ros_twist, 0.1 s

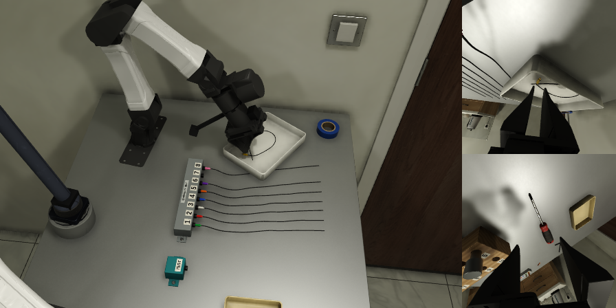R 346 -338 118, 40 28 -87, 10 93 34, 75. L 343 314 34, 55 2 -84, -4 100 1, 18. Camera 486 -525 948, -14 65 -74, 97 24 3

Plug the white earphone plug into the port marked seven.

right_twist: {linear: {x: 0.000, y: 0.000, z: 0.000}, angular: {x: 0.00, y: 0.00, z: 0.00}}
right_gripper: {position: 0.075}
left_twist: {linear: {x: -0.009, y: -0.098, z: 0.143}, angular: {x: -0.01, y: -0.07, z: 0.04}}
left_gripper: {position: 0.018}
